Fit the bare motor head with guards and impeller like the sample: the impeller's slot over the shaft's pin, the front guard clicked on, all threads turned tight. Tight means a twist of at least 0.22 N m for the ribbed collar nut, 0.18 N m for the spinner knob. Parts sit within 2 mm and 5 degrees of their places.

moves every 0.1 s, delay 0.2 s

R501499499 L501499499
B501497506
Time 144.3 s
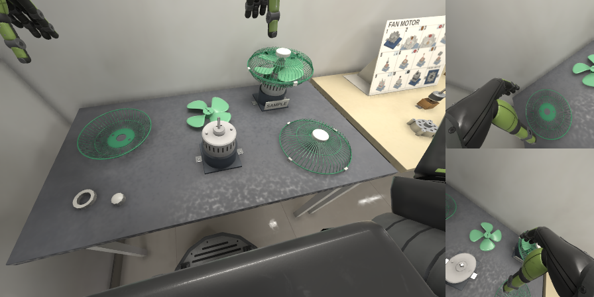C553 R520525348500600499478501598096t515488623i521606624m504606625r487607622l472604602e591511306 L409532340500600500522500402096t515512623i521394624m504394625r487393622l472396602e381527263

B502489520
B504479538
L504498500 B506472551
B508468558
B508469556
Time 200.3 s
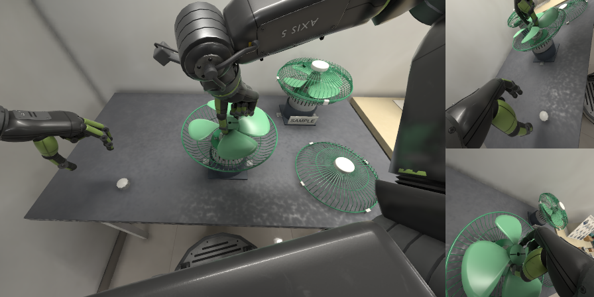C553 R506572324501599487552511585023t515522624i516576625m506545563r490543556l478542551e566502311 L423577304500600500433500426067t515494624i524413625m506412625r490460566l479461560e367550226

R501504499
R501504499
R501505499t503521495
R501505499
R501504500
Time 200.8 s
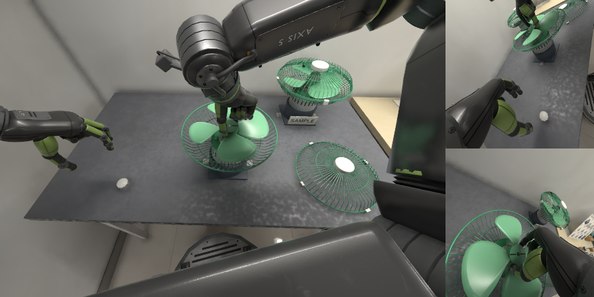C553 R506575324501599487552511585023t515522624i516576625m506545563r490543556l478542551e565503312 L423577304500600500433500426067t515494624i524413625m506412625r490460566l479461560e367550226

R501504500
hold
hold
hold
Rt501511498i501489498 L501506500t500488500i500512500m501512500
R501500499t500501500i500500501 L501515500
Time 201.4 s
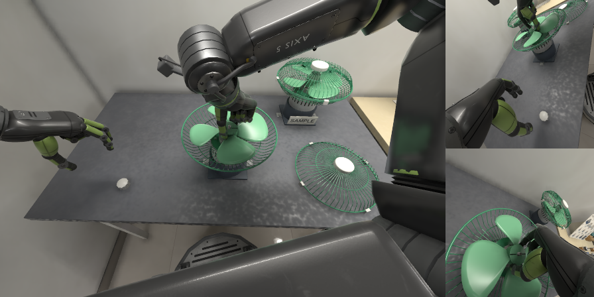C553 R506577324501599487552511585024t515522624i515576625m506545563r490543556l478542551e565504313 L423577304500600500433500426067t515494624i524413625m506412625r490460566l479461560e367550227

R501499499t500498500i500502500 L501526500t500495500i500506500m500507500
Rt500496500i500504500 L501534500500499500500t500492499i499503499m500504499r500500499l500500499
R502498500t500490500i500507500m500499503r500499502l500499501 L502538500t500498500i500502500m500502500r500500501l500499500
R502496500t500490500i500507500m500500506r500498506l501498505 L502536499t501491499i499507500m500506499r500500499l500500499
R501491500t500494500i500502500m500500506r500499504l500499504 L501528499t500501500i500500501m500500501r500500501l500500501
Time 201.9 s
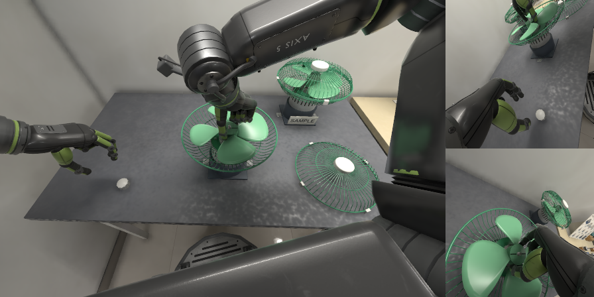C553 R506577324501599487552511585029t515519624i515580626m506545563r490543556l478542551e565504313 L423590304500600500433500425044t515482624i524423625m506423625r490460566l479461559e367552224

R502484500501499500500m500500506r500499503l501498504e503491493 L501518500500499500500t500501500i500499500m500499500
R510476502501496500500m500499505r500499505l501499504 L501508500
R520472505501493500500i500499500m500499504l501499504 L501502499500500500500
R534476511502490500500m500500503r500500504
R545482516504487500500
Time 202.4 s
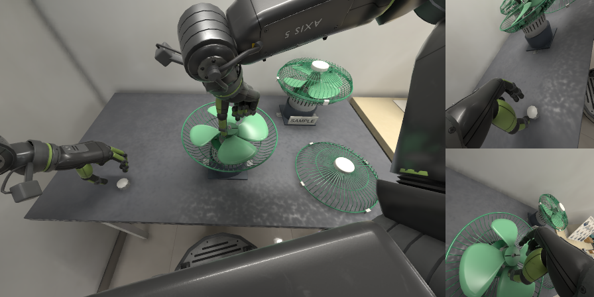C553 R509569325502599488548510587037t515511624i515583626m506544572r490540563l479539557e573501308 L424602304501600500434500425042t515481624i524425625m507424625r490460567l479461560e367554223

R549485517504485501500r500500501l500500501e561518478
R550485517503485501500e560523474
R550484516503486501500
R549485517504486501500
R547487516504486501500
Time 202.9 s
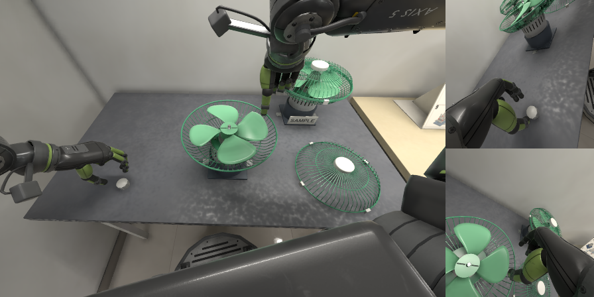C553 R530560333502600494527506596037t515511624i515583626m506544574r490540566l479539559e598509299 L423601304500600500434500425042t515481624i524424625m507424625r490460567l479461560e367554223

R544487515503487501500
R534489512502490501500
R523493508502493500500
R511496504
R503498501
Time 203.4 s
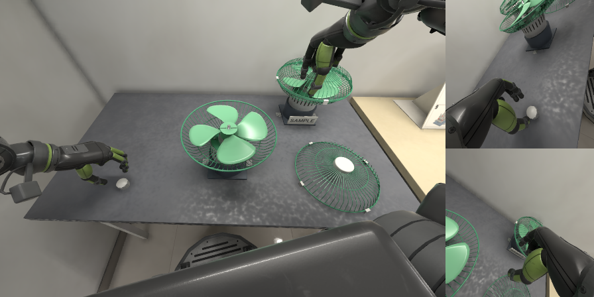C553 R554553342500600499503501600037t515511624i515583626m506544574r490540566l478539559e619527286 L423601304500600500434500425042t515481624i524424625m507424625r490460567l479461560e367554223

hold
R499500500500500500500
hold
hold
hold
R499499500 L499500500
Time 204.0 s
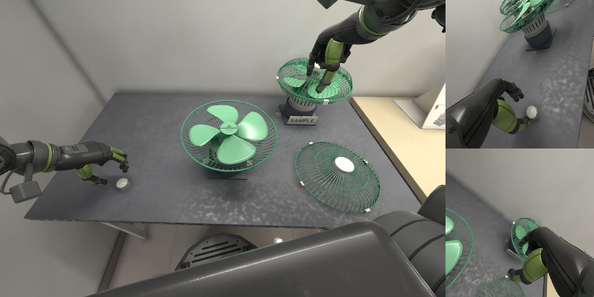C553 R557552343500600500500500600037t515511624i515583626m506544574r490540566l478539559e621529284 L423601304500600500434500425042t515481624i524424625m507424625r490460567l479461560e367554223

hold
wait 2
L500507500
L500515500
L500522500
L500525499
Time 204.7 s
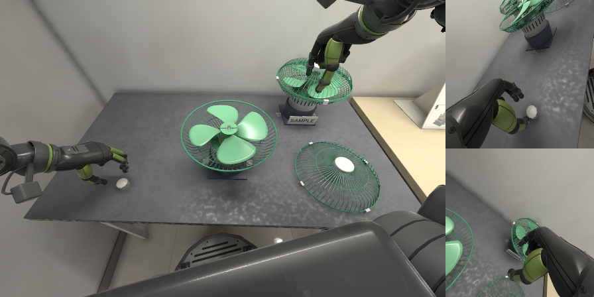C553 R557552343500600500500500600037t515511624i515583626m506544574r490540566l478539559e621529284 L423603304500600500434500425042t515481624i524424625m507424625r490460567l479461560e367554223

L501521499
L501514500
L500507500
hold
hold
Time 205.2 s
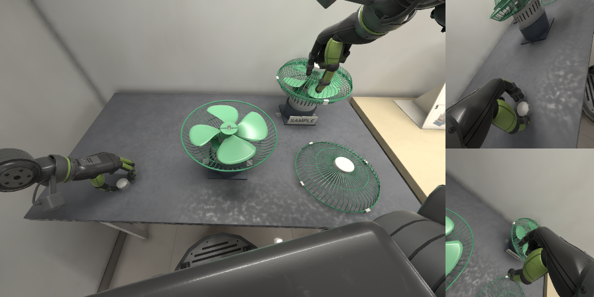C553 R557552343500600500500500600037t515511624i515583626m506544574r490540566l478539559e621529284 L423614304500600500434500425042t515481624i524424625m507424625r490460567l479461560e367556223

hold
Lt500495500i500505500m500505500
hold
Li500505500
Lt500496500i500505500m500505500
Li500505500
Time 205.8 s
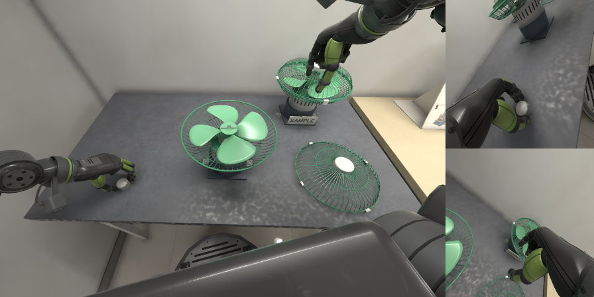C553 R557552343500600500500500600037t515511624i515583626m506544574r490540566l478539559e621529284 L423615304500600500434500425035t515478624i524428625m507428625r490460567l479461560e367557223

Lt500497500i500505500m500505500
Lt500501500i500501500m500505500
Lt500499500i500501500m499500500
Lt500492498i500504499m500502499r500500499l500500499
Lt501485497i499507498m500504498r500500497l500500497
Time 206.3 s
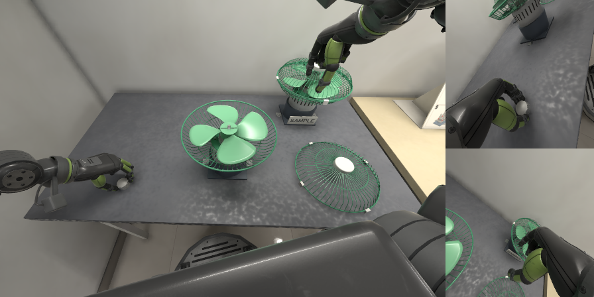C553 R557552343500600500500500600037t515511624i515583626m506544574r490540566l478539559e621529284 L423615304500600500434500425028t515477625i524433626m507434626r490460567l479461560e367556223

Lt501484496i499508498m500506498l501500497
Li499509498m500507498r500500497
Lt501485496r500500497l501499497
Lm500508497r500500497
Lt502484496r500500497
Lr500500497l500500498
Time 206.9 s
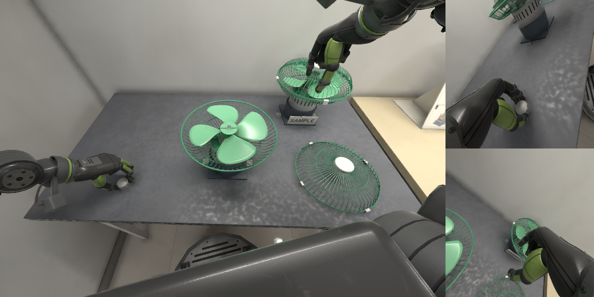C553 R557552343500600500500500600037t515511624i515583626m506544574r490540566l478539559e621529284 L423615304500600500434500425025t515474624i524434626m507434625r490460563l479461556e367556223

Li498509497l500500498
L500494500t502483495r500499497l500500498
L500486500
L504475500500502501500l500499498
L511464502500505500500r499499499
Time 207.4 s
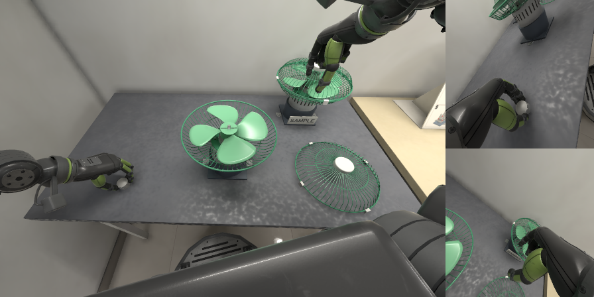C553 R557552343500600500500500600037t515511624i515583626m506544574r490540566l478539559e621529284 L423613304500600500434500425025t515474624i524434625m507434625r491460558l479460553e367556223

L520459505500508500500e500494521
L529460508500509500500
L535460509500509500500r500499499l500499500
L536461509499508500500
L535461509500508500500
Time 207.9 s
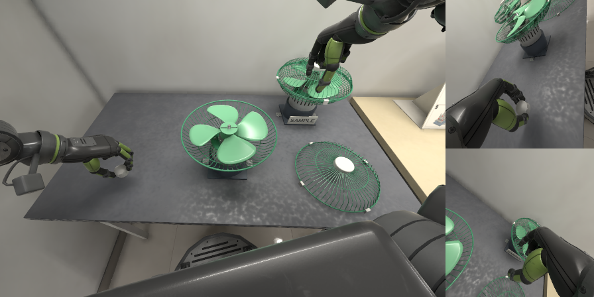C553 R557552343500600500500500600037t515511624i515583626m506544574r490540566l478539559e621529285 L431595306500600500426500432025t515474624i524434625m507434625r490459557l478459551e367554232

L534462509500509500500
L537462509500509500500
L540466509500509500500
L543474510500509499500e525484544
L547482511500509499500e529485543
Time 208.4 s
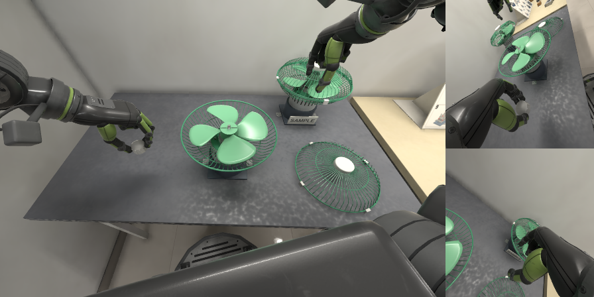C553 R557552343500600500500500600037t515511624i515583626m506544574r490540566l478539559e621529284 L451574311499600500416499446025t515474624i524434625m507434625r490458556l478458551e373549256

L549488512500508500500e533487542
L550492512501508500500
L550493512501509499500
L550493512500509499500
L549494511500508500500
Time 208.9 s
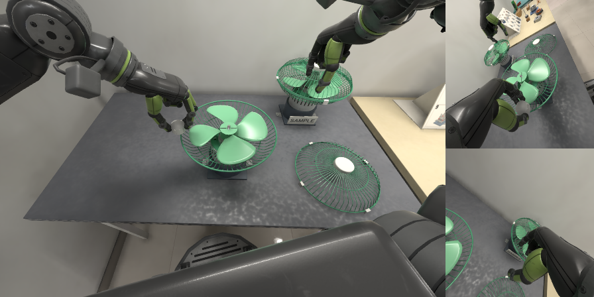C553 R557552343500600500500500600037t515511624i515583626m506544574r490540566l478539559e620529284 L480564318499600500407499462025t515474624i524434625m507434625r490458556l478458551e395541284

L546494511501508500500
L536499508501506499500e531496516
L519509503501504499500
L505511500
hold
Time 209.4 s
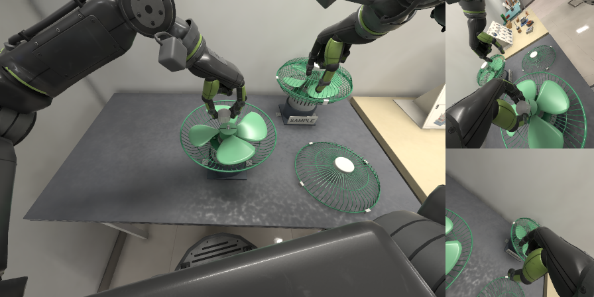C553 R556552343500600500500500600037t515511624i515583626m506544574r490540566l478539559e620529284 L503563324499600499403499475025t515474624i524434625m507434625r490458556l478458551e412538295

hold
Lt503483495m499508497r500499499
hold
hold
hold
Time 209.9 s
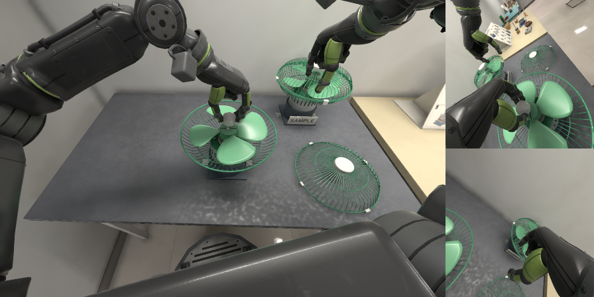C553 R556552343500600500500500600037t515511624i515583626m506544574r490540566l478539559e620529284 L505566325499600500403500477025t515474624i524434625m506434625r490458556l478458551e413540296

L498499498
L498499498
hold
hold
L499504499t501484496
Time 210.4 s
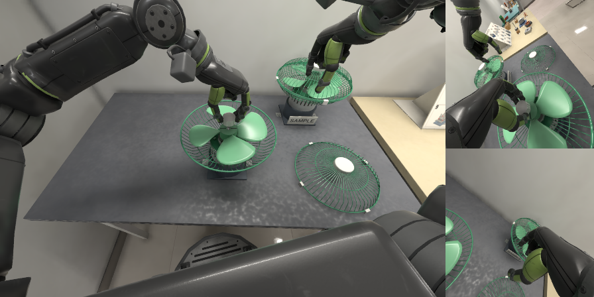C553 R556552343500600500500500600037t515511624i515583626m506544574r490540566l478539559e620529284 L504566324499600500403500477025t516474624i524434625m506434625r490457556l478458551e413540296

L499508499
L499509499
L500507499500500499500
L500503499
L499500499
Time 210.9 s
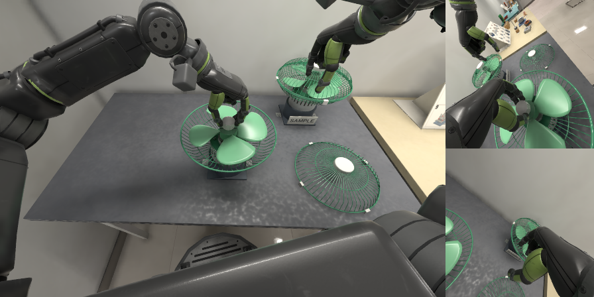C553 R556552343500600500500500600037t515511624i515583626m506544574r490540566l478539559e620529284 L504570324500600500403500477025t516474624i524434625m506434625r490457556l478458551e413542296

Lt500483496
hold
Lt500487497i499507498m500505498
L500499499t500496499i500502499m500502499
L500499498t500501500i500499500m500499500
L502499497t500503500i500497500m500497500
L504499494t500505500i500495500m500495500
L511498489t500505500i500494500m500494500r500502504l501502502
L515497489l500501503
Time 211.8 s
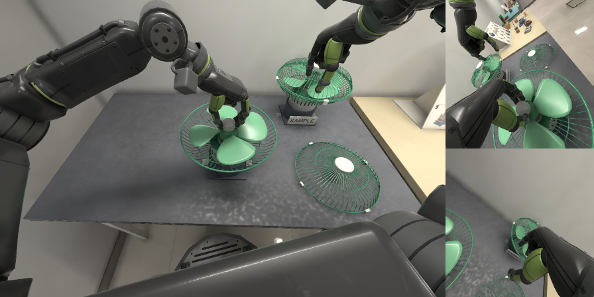C553 R556552343500600500500500600037t515511624i515583626m506544574r490540566l478539559e620529284 L505570324500600500403500476029t516476625i524433625m506433625r490457556l478458551e413543296

L505498511r500502507l501502506
L491499533m501499500l500501504
L476499526500500500500t494497499r500500504
L471500503t490491499r500500502l500500502e477503490
L483500475t497496499r500500502e479498490
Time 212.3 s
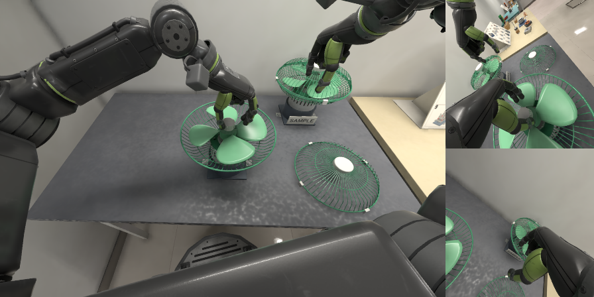C553 R556552343500600501500499600037t515511624i515583626m506544574r490540566l478539559e620529285 L506570329500600500403500476044t519486625i524427625m506427625r490460563l478460557e415544297

L503498460t500498500r500500502e489494494
L520499470i500509499l500500501
L526500495m500507499r500500501
L515499524i500501500l500500501
L496500539m500501500
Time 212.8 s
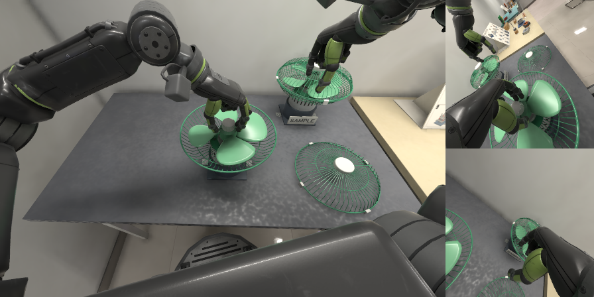C553 R556552343500600500500500600037t515511624i515583626m506544574r490540566l478539559e620529284 L505570319500600500403500477040t514480624i524426625m507425625r490460565l478460558e411542295

L477500526
L470500503t491490499
L483499475t498496500
L504499459t500499500e489493494
L521499469e508490503
